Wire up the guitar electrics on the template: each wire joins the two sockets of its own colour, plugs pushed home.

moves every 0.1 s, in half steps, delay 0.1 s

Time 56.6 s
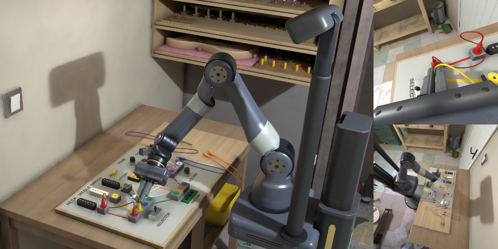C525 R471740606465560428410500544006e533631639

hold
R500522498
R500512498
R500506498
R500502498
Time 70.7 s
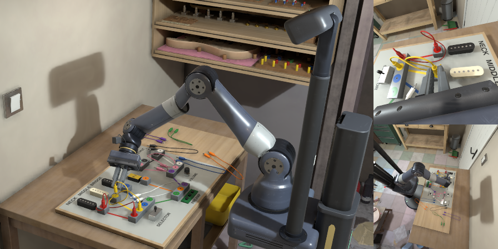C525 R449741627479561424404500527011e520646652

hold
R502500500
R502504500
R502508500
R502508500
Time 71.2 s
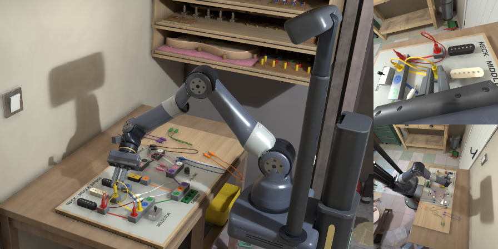C525 R448741627479561424404500527011e520646651

R504508500
R502510500502500498500
hold
hold
R504500500
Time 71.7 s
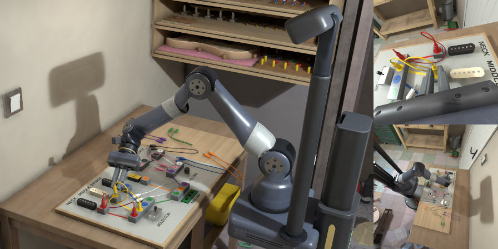C525 R448741627479561424404500527011e519647651

R502494500
R502490498498500502500
R500492496492500503500
hold
hold
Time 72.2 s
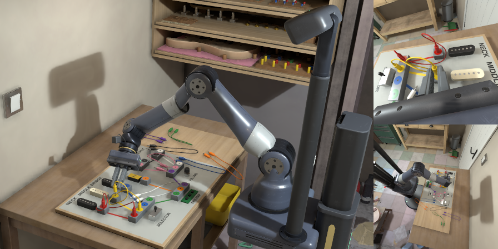C525 R448740626478559423404500527011e520646651

R502500500
R502502500
R502504500
R502506500
R502508500
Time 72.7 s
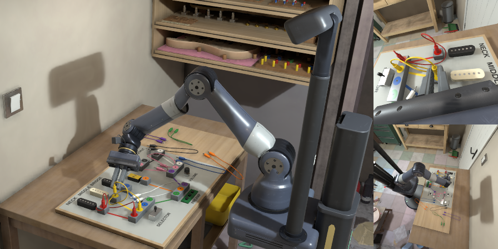C525 R448741626478559422404500527011e519647652

R504508500
R502506500
hold
hold
R502510500
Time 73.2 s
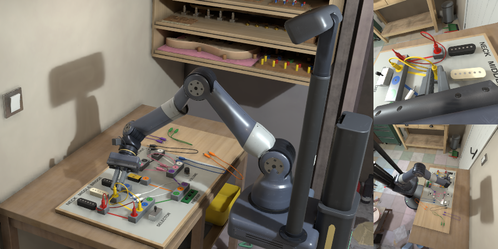C525 R448742626478558422404500527011e518648652

R502516500
R502520500
R502524500
R502528498
R502528498
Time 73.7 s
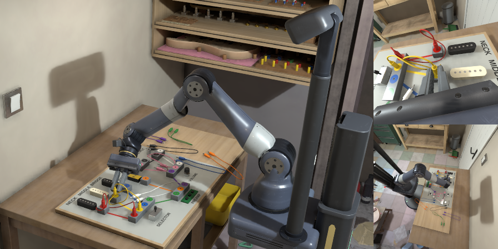C525 R448744626478557421404500527011e517649653

R500524498
hold
R500510498
R500504498
R500500498
R500496498
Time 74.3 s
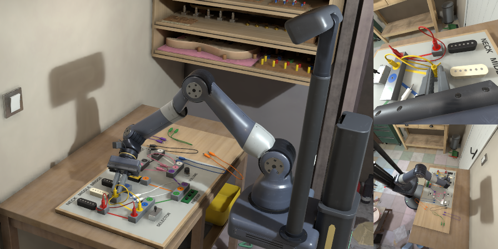C525 R448746626478558421404500527011e517650653

hold
hold
R500496498500500502510
R500496498500500502506
hold
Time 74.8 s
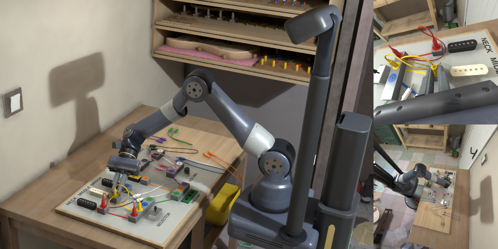C525 R448745626478559422404500527012e517650652

hold
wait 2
R505490511
R508476521500500500503
R511446527
R511420527502500500500
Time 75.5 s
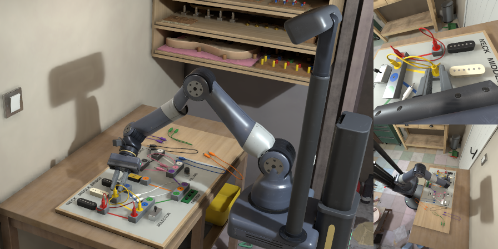C525 R449743628478559422404500527020e519648653

R512420521510498499500
R512436515522494500500
R514464516538488500500
R520488520550484501500
R522498522556482502500
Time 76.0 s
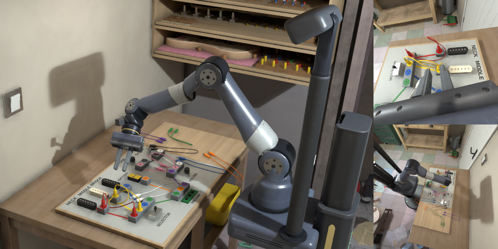C525 R452726634481571432403496522020e529636649

R524500525558482502500
R523500527558480504500
R523500527558478504500
R523500527556476504500
R523500527554474506500
